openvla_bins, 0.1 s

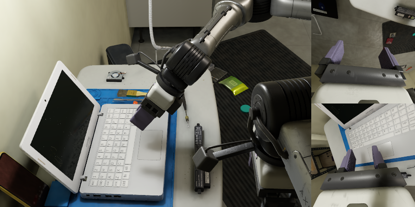R -31 30 825, -58 67 46, 22 -42 88, 45. L 170 131 542, 6 72 69, 7 -70 72, 94. Camera 746, -6 -72 -69

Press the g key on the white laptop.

138 127 125 128 129 127 231 128 128 128 128 128 128 255
